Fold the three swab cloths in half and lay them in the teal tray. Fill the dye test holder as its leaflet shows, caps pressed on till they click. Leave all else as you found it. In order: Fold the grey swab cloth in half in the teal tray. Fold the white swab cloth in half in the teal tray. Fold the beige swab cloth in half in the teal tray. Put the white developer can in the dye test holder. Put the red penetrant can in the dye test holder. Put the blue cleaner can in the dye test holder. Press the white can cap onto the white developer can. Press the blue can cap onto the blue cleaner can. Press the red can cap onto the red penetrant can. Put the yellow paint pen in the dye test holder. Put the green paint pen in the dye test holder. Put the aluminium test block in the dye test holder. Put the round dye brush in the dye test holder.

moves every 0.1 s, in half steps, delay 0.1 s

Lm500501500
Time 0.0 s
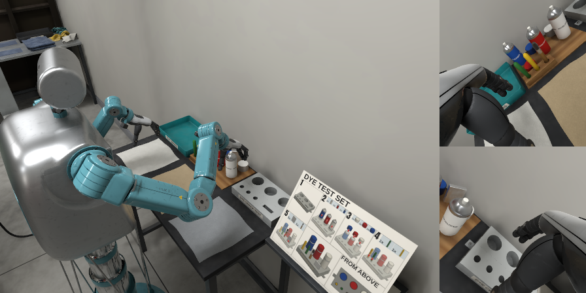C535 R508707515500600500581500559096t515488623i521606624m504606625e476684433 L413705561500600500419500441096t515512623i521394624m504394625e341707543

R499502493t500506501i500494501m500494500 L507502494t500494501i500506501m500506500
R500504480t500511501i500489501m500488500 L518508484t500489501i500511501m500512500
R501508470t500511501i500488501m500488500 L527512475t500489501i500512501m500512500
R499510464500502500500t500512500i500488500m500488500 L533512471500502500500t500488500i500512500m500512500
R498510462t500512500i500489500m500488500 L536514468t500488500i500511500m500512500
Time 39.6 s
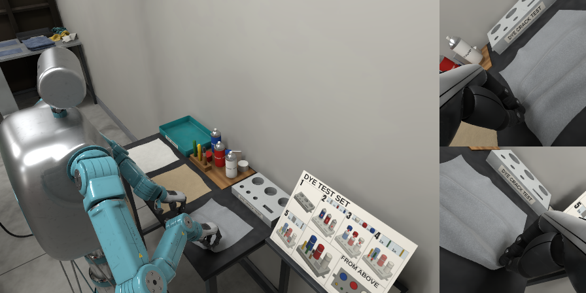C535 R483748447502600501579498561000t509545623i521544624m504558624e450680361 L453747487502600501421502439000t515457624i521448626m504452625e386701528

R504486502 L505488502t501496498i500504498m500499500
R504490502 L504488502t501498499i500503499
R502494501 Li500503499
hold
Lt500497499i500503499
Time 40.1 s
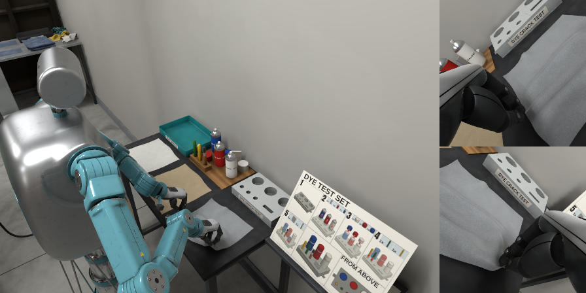C535 R484745447502600501579498561000t509545623i521544624m504558624e452679361 L453745487502600501421502439000t515457624i522448626m504452624e387700529

hold
Lt500499499i500502499m499498501
R500502500 L500504496t500509501i501492501m499489502
R501502498 L498506490500502500500t499525501i501481502m499474503
R503502497 L498508486t500533501i502468501m500467501e504498495
R503502497 L497510483t500527499i499477499m501476499
R503502497 L497510483500502500500i498484498m501487498
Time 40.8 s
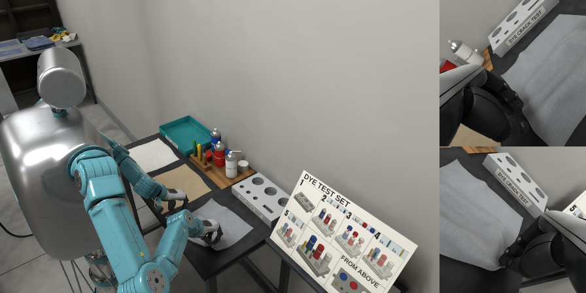C535 R485745447502600501579498561000t509545623i521544624m504558624e452679361 L453746485502600502421502439043t514482625i524425628m503424627e387700527

R504500495 L496512480t500506499
R504500495 L497512481t500502500i499497499
R504502495 L497514483498502499500
R504504495 L496516485t501499501i500501500
R504502495 L496518489499502502500
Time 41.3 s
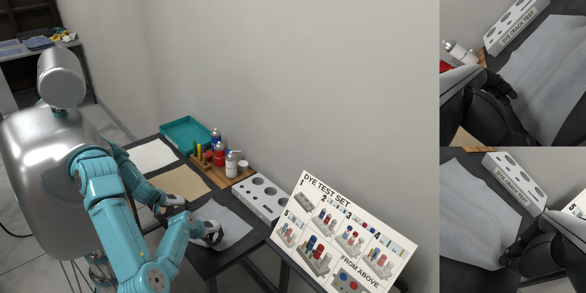C535 R486745446502600501579498561000t509545623i521544624m504558624e452678360 L452750481502600501420502440061t514492624i521415625m504416625e387701524

R504502495 L499520493
R504502495 L499522497500500500500
L500520500
R503500497 L500518500
L500516500
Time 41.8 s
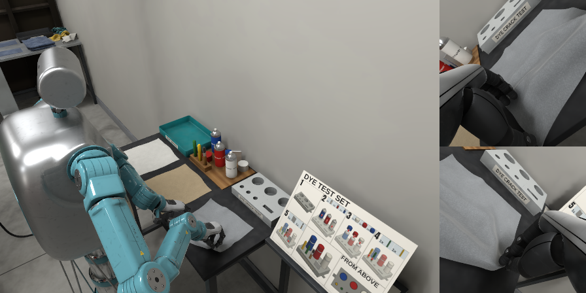C535 R487746445502600501579498561000t509545623i521544624m504558624e452677360 L452755479501600501419502441059t515491625i521416626m504416625e386702522

R503502499 L500512500
R501502498 L500506500
Lt501497500i500502500m500501500
Lt501493500i500505500m500503500
Lt501491500i500506500
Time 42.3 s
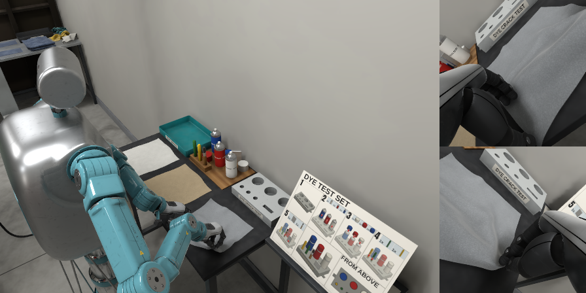C535 R487746444502600501579498561000t509545623i521544624m504558624e452676360 L452756479501600500419501441059t514490625i521417626m504416625e385702522

Lt501493500m500503500
Lm500503500
hold
L502504505498500504500t501496500
L504502506492500514500i500499500
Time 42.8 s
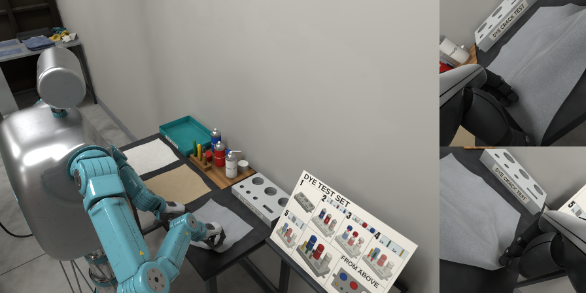C535 R487746444502600501579498561000t509545623i521544624m504558624e452676360 L452756479501600500419500441053t514489625i521422626m504420625e386702522

L505500509489500515500i500500499m500501500
L504502511t500502500i500496500m500498500
L506504516t500505500i500491500m500494501
L507502519501498503500i500490501m500492501
Li500489500m500491501
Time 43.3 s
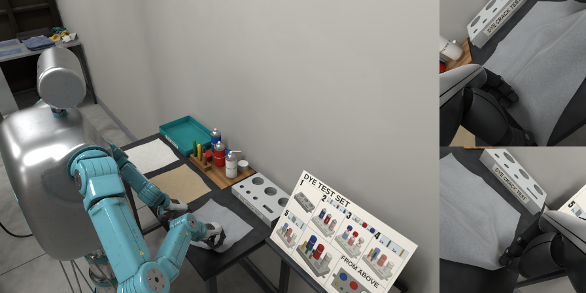C535 R487746444502600501579498561000t509545623i521544624m504558624e452676360 L453756481494600495419492441052t515488625i521421625m504421625e386701524

L503504508i499491500m500492501
Le504498506
Li499493500
hold
L502500501500500500500
